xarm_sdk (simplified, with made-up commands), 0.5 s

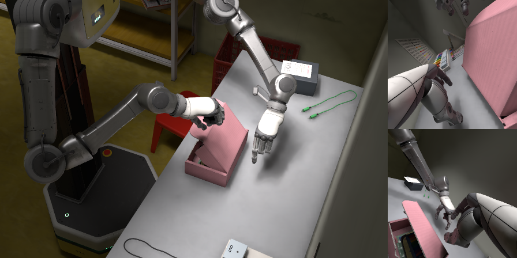R 543 -139 1077, 27 22 -94, 82 46 35, 22, tips 14 24 134, 17 78 135, 7 47 80, -11 43 71. L 691 -67 923, 1 -25 -97, 2 97 -25, 49, tips 11 -6 134, 16 -96 136, 7 -47 80, -11 -44 71. Base. Camera 810 -1095 2152, -21 63 -74, 93 35 3
right.set_servo_cartesian([542.8, -139.1, 1076.7, 159.8, -3.1, 120.7])
right.set_gripper_position(178)
right.move_thumb(14.3, 24.4, 134.2)
right.move_index(16.8, 77.6, 134.9)
right.move_middle(6.9, 47.0, 80.4)
right.move_ring(-11.0, 43.5, 71.1)
left.set_servo_cartesian([690.7, -66.7, 923.0, -165.6, 0.7, 178.7])
left.set_gripper_position(402)
left.move_thumb(11.3, -6.2, 134.0)
left.move_index(16.5, -95.9, 135.6)
left.move_middle(6.9, -46.9, 80.1)
left.move_ring(-10.6, -43.5, 71.5)
base.move(0.0, 0.0, 0.0)

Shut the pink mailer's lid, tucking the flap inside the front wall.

right.set_servo_cartesian([562.4, -86.8, 1086.8, 162.9, -5.5, 100.8])
right.set_gripper_position(191)
right.move_thumb(14.0, 23.6, 134.0)
right.move_index(16.6, 78.6, 134.9)
right.move_middle(6.9, 47.0, 80.7)
right.move_ring(-11.0, 43.7, 71.0)
left.set_servo_cartesian([690.0, -67.3, 920.3, -165.9, 0.7, 178.7])
left.set_gripper_position(400)
left.move_thumb(11.4, -6.1, 134.0)
left.move_index(16.5, -96.0, 135.6)
left.move_middle(6.9, -46.8, 79.6)
left.move_ring(-10.6, -43.7, 71.8)
base.move(0.0, -0.1, 0.0)
